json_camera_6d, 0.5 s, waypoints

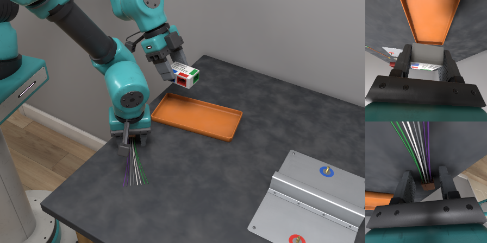R -130 44 966, -6 63 78, -99 8 -14, 46. L -21 -135 992, 40 84 37, 55 -54 64, 50. Camera 689, 3 -75 -66
{"right": {"position": [-0.130, 0.044, 0.966], "rotation": [0.152, 0.773, -0.615, -0.987, 0.083, -0.140], "gripper": 0.046}, "left": {"position": [-0.021, -0.135, 0.992], "rotation": [-0.735, 0.055, 0.676, 0.547, -0.541, 0.639], "gripper": 0.050}}

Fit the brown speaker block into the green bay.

{"right": {"position": [-0.130, 0.046, 0.967], "rotation": [0.161, 0.773, -0.614, -0.985, 0.088, -0.147], "gripper": 0.006}, "left": {"position": [-0.021, -0.135, 0.992], "rotation": [-0.735, 0.056, 0.676, 0.547, -0.541, 0.639], "gripper": 0.040}}
